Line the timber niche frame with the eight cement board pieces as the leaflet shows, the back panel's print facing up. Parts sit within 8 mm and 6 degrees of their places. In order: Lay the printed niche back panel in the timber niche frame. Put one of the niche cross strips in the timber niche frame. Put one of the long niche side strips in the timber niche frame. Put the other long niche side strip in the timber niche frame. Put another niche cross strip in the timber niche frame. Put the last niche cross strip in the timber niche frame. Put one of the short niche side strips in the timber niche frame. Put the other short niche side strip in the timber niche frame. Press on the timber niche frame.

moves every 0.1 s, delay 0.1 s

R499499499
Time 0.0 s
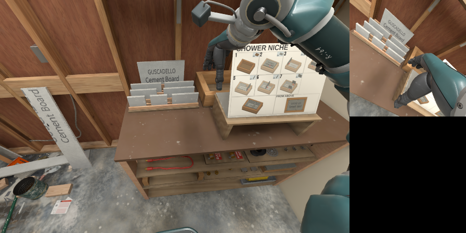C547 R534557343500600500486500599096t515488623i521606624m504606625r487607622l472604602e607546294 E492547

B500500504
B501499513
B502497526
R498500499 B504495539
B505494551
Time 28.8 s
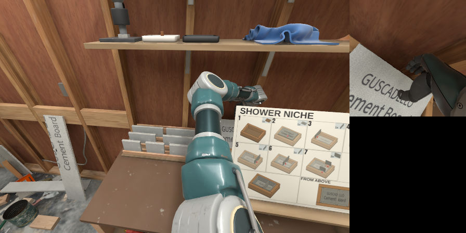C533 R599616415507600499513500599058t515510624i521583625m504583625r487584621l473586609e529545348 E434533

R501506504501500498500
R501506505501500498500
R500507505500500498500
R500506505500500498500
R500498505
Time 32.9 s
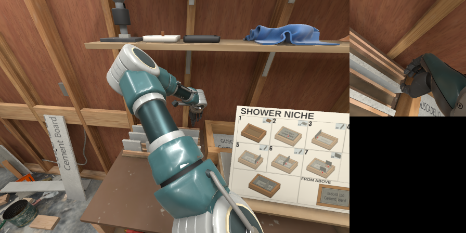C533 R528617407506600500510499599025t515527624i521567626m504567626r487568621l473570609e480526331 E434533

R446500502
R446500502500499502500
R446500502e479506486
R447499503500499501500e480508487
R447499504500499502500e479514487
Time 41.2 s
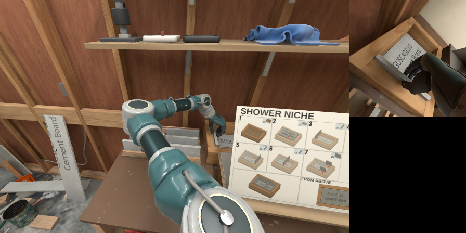C533 R561625395497600501600503500009t515535625i521560625m504558626r487555622l473555609e475563338 E434533

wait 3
R500499499
Rt498509497i500496499m501496498
hold
hold
R500501498t499504499i500498499m500498499
R500502498t500499500i500499500m499500500r500499500
Ri500501500m499501500r500501500l500501500
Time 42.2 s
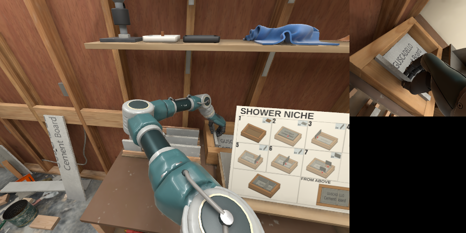C533 R561625395497600501600503500009t515535625i521560625m504558625r487555622l473555609e475563339 E434533

Rt500498500i500502500m500502500r500502500l500502500
R500498499500501500500t500498500i500502500m500502500r500503500l500503500
R500495499t500497500i500503500m500503500r500503500l500504500
R500484498t500492500i500507500m500508500r500511500l500512500
R499474494500498500500m500507500r500508500l499511500
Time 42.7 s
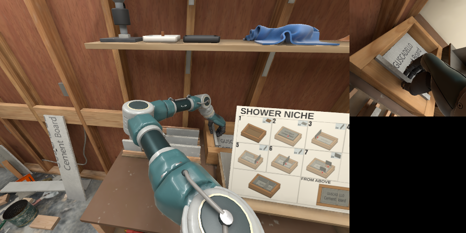C533 R561625395497600501600503499015t515532625i521563626m504561626r487559622l473558609e476563339 E434533

R491475480500492500500t500496500i500503500r500507500l500508500e484477488
R482483466500486500500l500503500
R476491459500483500500i500499500r501501500
R476498459500482499500l500501500
R477501465500481499500e482466473
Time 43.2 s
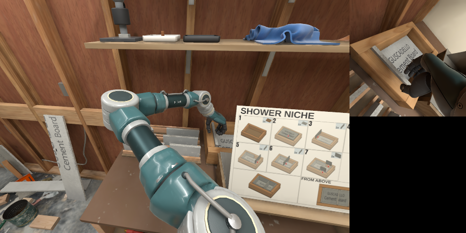C533 R554615384497600501598503518027t515526625i521568626m504568626r487568622l473569609e465550330 E434533

R478501471500481500500
R480501477500481500500
R481501483499481499500
R481501489499481499500
R482501494500481500500
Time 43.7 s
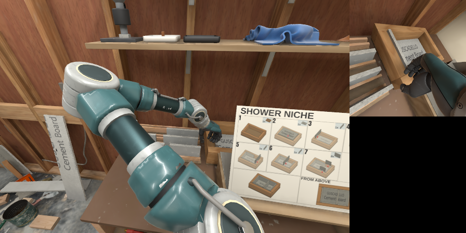C533 R542616370499600500586501551026t515526625i521568626m504568626r488568622l473570609e460530317 E434533

R484501498500481500500
R485501502500481500500
R484501504500481500500
R484500504500481500500
R485500504500481500500
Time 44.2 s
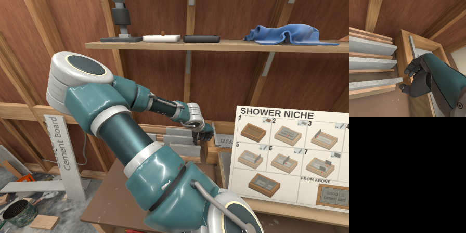C533 R533617370499600499563501578026t515526625i521568626m504568626r488568622l473570609e458528313 E434533

R486500503501481500500
R485501503501481500500
R485500502500481500500
R485500501500482500500
R486500501501482500500
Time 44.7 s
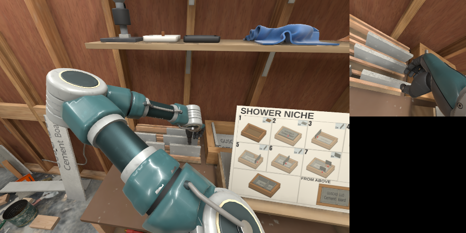C533 R524617372500600500532500595026t515526625i521568626m504568626r488568622l473570609e455534312 E434533

R488500500501485500500
R490500500500488501500
R495500499500493501500
R499499499
hold
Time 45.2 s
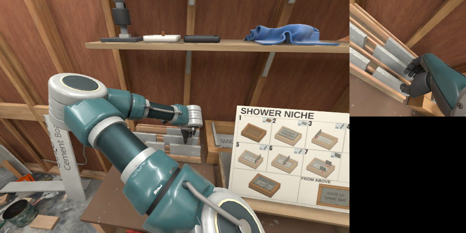C533 R518617373500600500507500600026t515526625i521568626m504568626r488568622l473570609e454536313 E434533

hold
R501509498t500504500i500496500m500496500r500497500l500497500
R501518498t501506498i500497499m500498499
R501521498t500503500i500497500m500497500l500498500e501514509
R501520498l500499500
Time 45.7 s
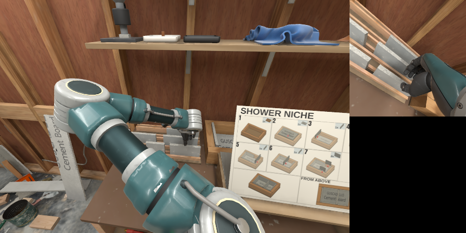C533 R518622373500600500507500600019t515530624i521564625m504565625r488565622l473567609e454539314 E434533

R501517498
R501512498
R501506498
hold
hold
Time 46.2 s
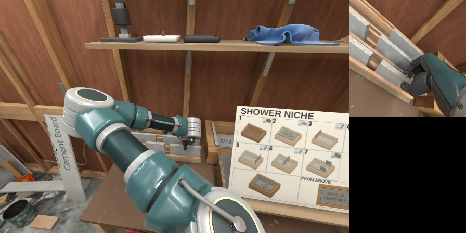C533 R518629373500600500507500600019t515530625i521564626m504564626r488565622l473567609e454545317 E434533

hold
R500499499t500506500i500494500m500494500r500494500l500495500
hold
Rt500506500i500494500m500494500r500494500l500495500
Rt500502499m500494499r500494500l500495500
Rt500504499i500497499m500498499r500493500l500494500
Rt501509497i500495498l500493500
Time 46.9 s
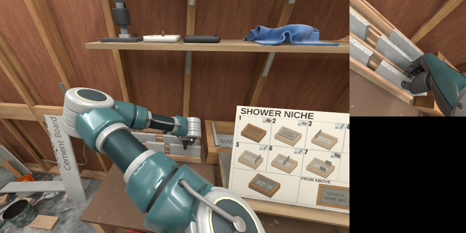C533 R518629373500600500507500600010t515534625i521559626m504558626r488558622l473561609e454545317 E434533

Rt501511497r500498499
Ri500497499r500497499
Rt501509497
Rr500498499
R501499498499501500500m501498499r500497499
hold
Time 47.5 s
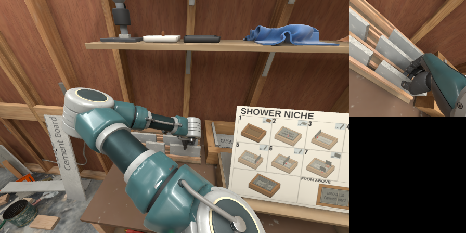C533 R518629373500600500507500600009t515534625i521558626m504558625r487555623l473554609e454545317 E434533

hold
hold
R500488499
R500475499t500509498m500499500r501496498
R500461498
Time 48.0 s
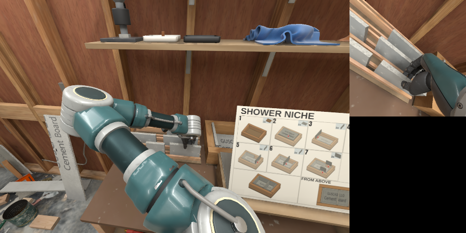C533 R518626373500600499508501600009t515534625i521558626m504558625r487556623l473554609e454544316 E434533

R502452498e505465486
R505449502e509464488
R512453506500501500500i499495498r500499499e512470494
R524468515500503500500e519482511
R536483522500504500500e527493528
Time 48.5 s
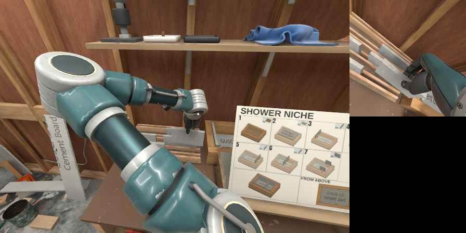C533 R522602375500600500509500600009t516534625i521559626m504558626r487554622l473554609e457527310 E434533

R543494526500505500500e532500535
R545498525501505500500
R545498522501505500500
R545497520501506500500
R546498519501506500500
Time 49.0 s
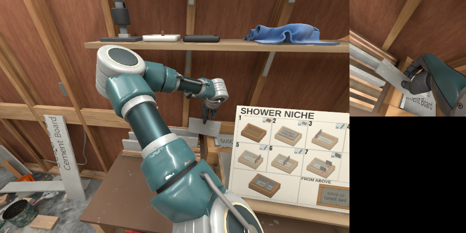C533 R545600389499600499518501598009t516534625i520559626m504558626r487555621l473554609e474525326 E434533

R547499518500506500500
R548498517500507499500e538509523
R548498516501507499500t498508498e538509520
R547498514501507500500e538511518
R545498512501507500500e537513516
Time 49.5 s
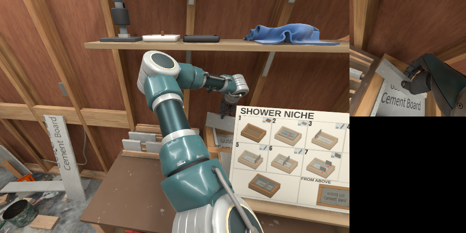C533 R570600399499600499530501595009t515534625i520559626m504558626r487555621l473554609e493530339 E434533

R538499510501506499500e532513513
R530499507501504499500
R516498503
R505498500500501500500
hold
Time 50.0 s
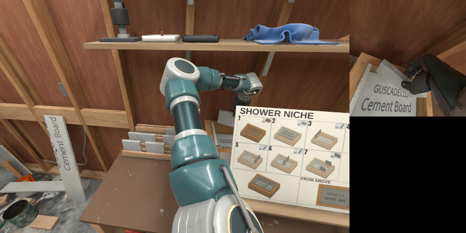C533 R585600404499600500537500593009t515534625i520559626m504558626r487555622l473554609e507535344 E434533

hold
R501505499500499502500
R502512500499498503500
R502518501499496502500
R501520503500495501500
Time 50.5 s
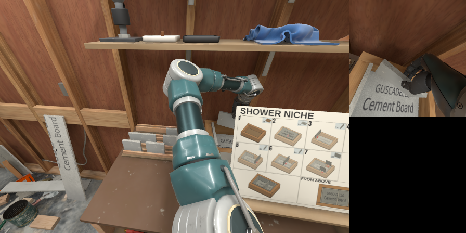C533 R586603404497600498536503593009t515534625i520559626m504558626r487555622l473554609e509536345 E434533

R500520505501492500500
R500518508501490500500
R500517509501489500500
R500517510501488500500
R500517510501488500500
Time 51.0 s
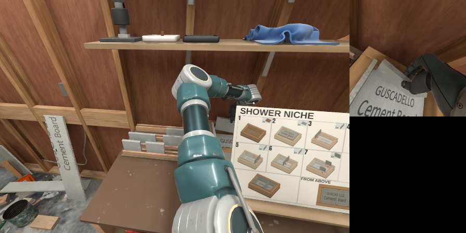C533 R586614409496600499519502598009t515534625i520559626m504558626r487555622l473554609e517540347 E434533

R500516509501489499500
R499516508502490499500
R498515508501492500500
R497512506501495500500
R496509504
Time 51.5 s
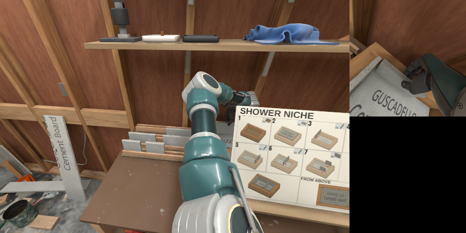C533 R585624415497600499501501600009t515534625i520559626m504558626r487555622l473554609e525545348 E434533

hold
R499500499
hold
hold
R500501498t499504499i500498500r500499500
R500502498t501500500i500500501m500499500r500499500
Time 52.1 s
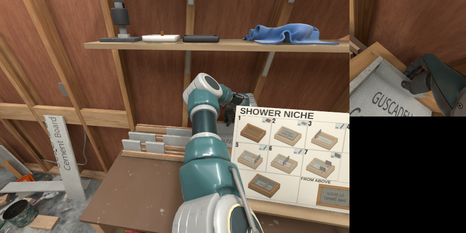C533 R585626416498600500500500600009t515534625i520559626m504558626r487555622l473554609e526546348 E434533

Rt500499500i500501500m500501500r500501500l500501500
Rt500499500i500502500m500502500r500502500l500502500
R500500499t500498500i500503500m500503500r500503500l500503500
R500497499t500498500i500504500m500504500r500504500l500504500e505499499
R499486498t500492499i500511500m500509500r500508499l501508500
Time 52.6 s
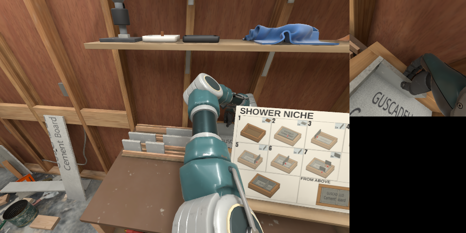C533 R585626416498600500500500600014t515531625i520561626m504560626r487557622l473556609e526547348 E434533

R496476497t500494499i500508499r500508500l500512500
R483474495t500496499i500504500m500505500r500508500
R468478493i500499500l499507500
R456487491500501500500t500501500
R450496490
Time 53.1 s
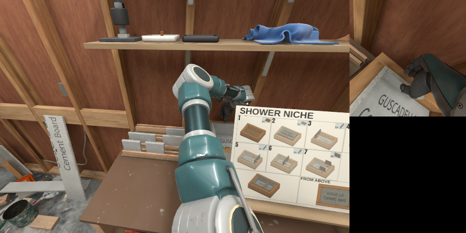C533 R575615414498600501500499600027t515526624i520568626m504568626r487568621l473569609e517540347 E434533

R448500490e462486490
R449501490499501500500e463488488
R449501490e463491487
R449501490500501500500i501500500e463493485
R449500490e464494483
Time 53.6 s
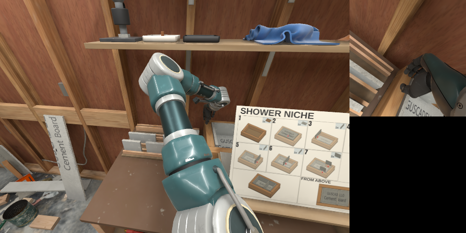C533 R547615409498600500502500600026t515526624i520567625m504568626r487568621l473570609e495531340 E434533

R449500490e465496482
R449501490e467497481
R450501490500501500500e468498479
R450501491e469500478
R449500491500501499500e470501477
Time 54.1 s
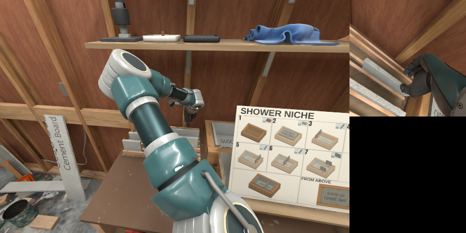C533 R520616405499600501504500600026t515526624i521567625m504568626r487568621l473570609e475528329 E434533

R449500491e473501477
R449501491500501500500
R450501492
R449500492
R449500492500501500500
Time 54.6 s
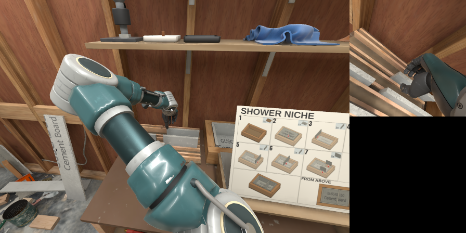C533 R492617401499600501505500600026t515526624i521567625m504568626r487568621l473570609e460528315 E434533

R449500493e482507479
R450500493500501500500e483510480
R452501494e482516481
R459501494e485515484
R468500495e492508491
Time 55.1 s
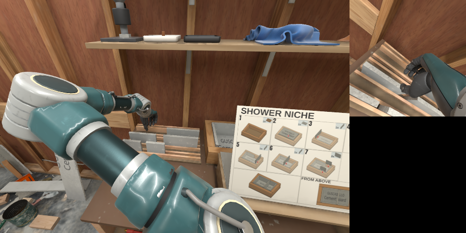C533 R465617398500600500507500600026t515526624i521567625m504568626r487568621l473570609e449533302 E434533

R483499497e498501497
Re500501501
R501499499500501500500
hold
hold
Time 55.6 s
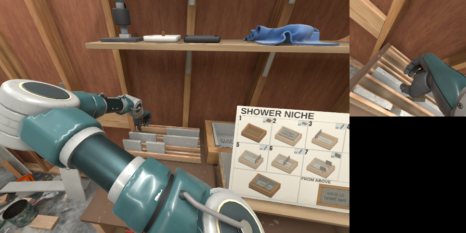C533 R459617398500600500508500600026t515526624i521567625m504568626r487568621l473570609e447535298 E434533

R501508498t500503500i500497500m500497500r501497500l500497500
R501516497500499501500t500504499i500498499m500499499e503504509
R501521498t500507498i499496499m500498499r500497500l500497500e503506511
R501519498t500501500i500499500m500499500e502508511
R501516498t500503500i500498500m500498500e501508508
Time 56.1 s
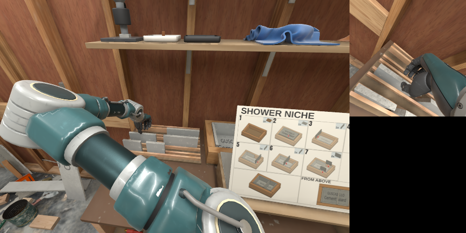C533 R459624397499600500507500600018t515532623i521564625m504566625r488565621l473567609e447536301 E434533

R501511498500500500500t500503500i500498500e500507505
R501506498t500499500i500500501m500499500e500506504
Rt500497501i500501501e500504503
Ri500501500
hold
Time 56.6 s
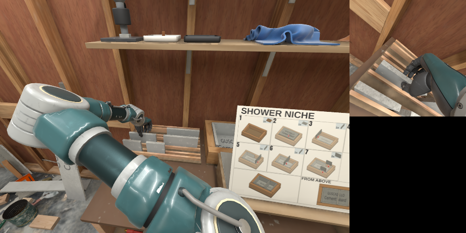C533 R459629397499600500507500600018t515531624i521564626m504564625r487564621l473567609e448538303 E434533

Rt500503500i500496500m500498500r500497500l500497500
Rt500506500i500495500m500496500r500495500l500495500
Ri500495500m500496500l500495500
Rt500505500i500494500m500496500r500495500l500495500
Rt500500499i500499500m500496500r500495500l500495500
Rm500495500r500495500l500495500
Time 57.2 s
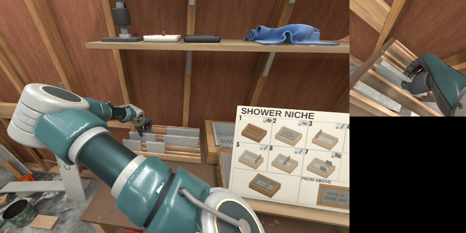C533 R459629397499600500507500600011t515534625i521559626m504560625r487559622l473561609e448538303 E434533

Rt500500499m500495500r500495500l500495500
Rt500506499i500496499m500501500
Rt501511498i500494499m500501500r500499500
Rm500501499r501499500
Rt500509498r501498499
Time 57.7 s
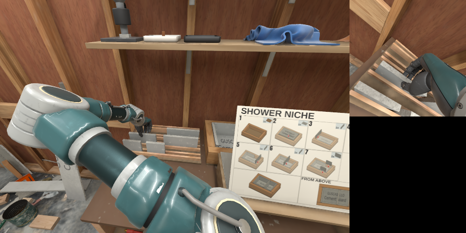C533 R459629397500600500507500600010t515533625i521557626m504558626r487555622l473555609e448538303 E434533

Rm500499499
Ri499495498
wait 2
R501486498
R501471498
R500456498e504480491
R503447498500501500500e511468493
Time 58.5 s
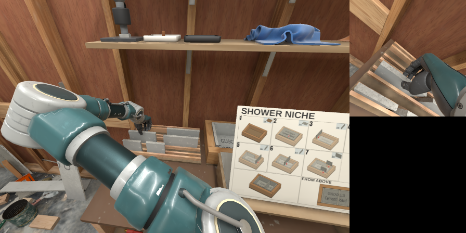C533 R459623397499600500507500600009t515533625i521558626m504558625r488555622l473554609e448536300 E434533

R514446501500505500500e515467496
R526454503500509500500e512477499
R538472505500514500500e506494504
R545487506500518500500e501507510
R548496506500519499500e499513514
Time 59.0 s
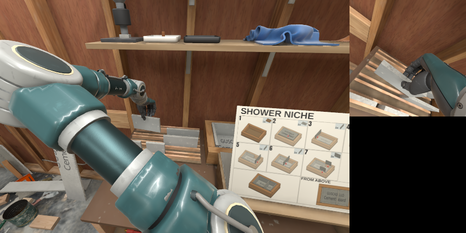C533 R468600399499600500520500598009t515534625i521558626m504558625r488555622l473554609e453522298 E434533

R549497505500519499500e500513516
R549498503500519500500m500500501
R548498501500519500500
R546498500500519500500
R545498499500519499500m500499499e505515519
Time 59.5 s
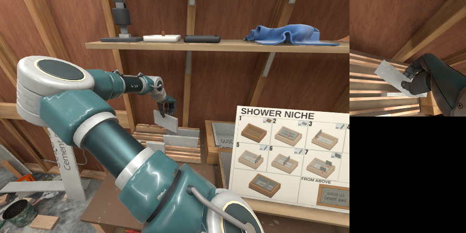C533 R495599401499600500553501585009t515534625i521558626m504558626r488555622l473554609e453528305 E434533

R544498498501519499500
R544498497501519500500
R543499496500519500500
R541499496500519500500
R540499495500519499500
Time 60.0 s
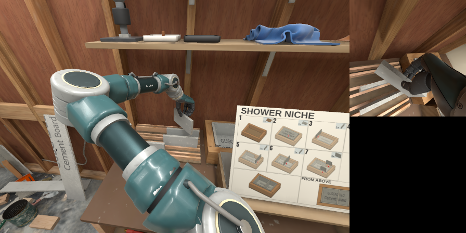C533 R518599401499600500580500560009t515534625i521558626m504558625r488555622l473554609e456536315 E434533

R539498493500519499500
R537498492500519500500
R536499491500519500500
R535499491500519500500e517511520
R534499491500519500500e519510520
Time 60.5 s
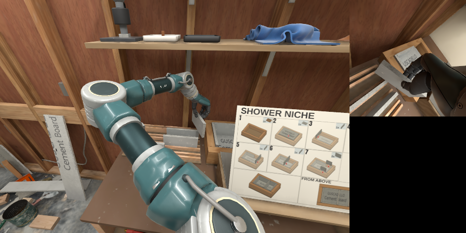C533 R539598398500600500596500528009t515534625i521558626m504558625r488555622l473554609e462544325 E434533

R533499490500519500500e520510519
R531499490500518500500
R530498489500518500500
R529498489500519499500
R527499489500519500500
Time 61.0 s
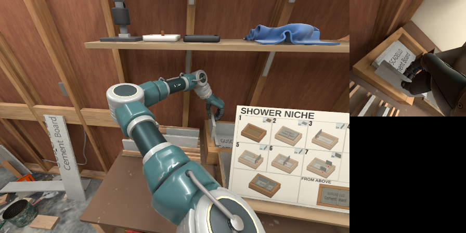C533 R556598393500600500600500493009t515534625i521558626m504558625r488555622l473554609e472549334 E434533

R525500489500519500500e524506515
R524499489500519500500i500494498m500501500
R523499490500519500500
R521499490500519500500t500507498m500499499
R520500490500519500500
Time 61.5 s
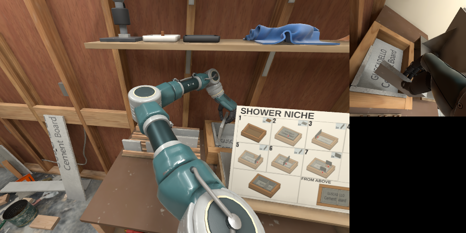C533 R569599388500600500591500457009t515534625i521558626m504558625r488555622l473554609e484553342 E434533

R519499490500518500500
R519499491500518500500e530500510
R518500491501519500500
R517500491501518501500
R514499492500515500500
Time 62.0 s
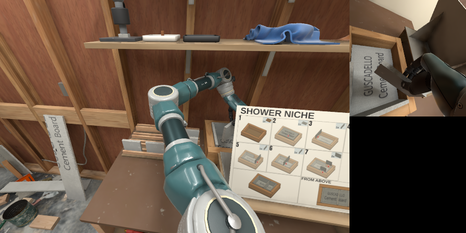C533 R579599384500600500570500428009t515533625i521558626m504558624r488555622l473554609e497555347 E434533

R510499494500512500500
R505499496500507500500
R502499497
hold
hold
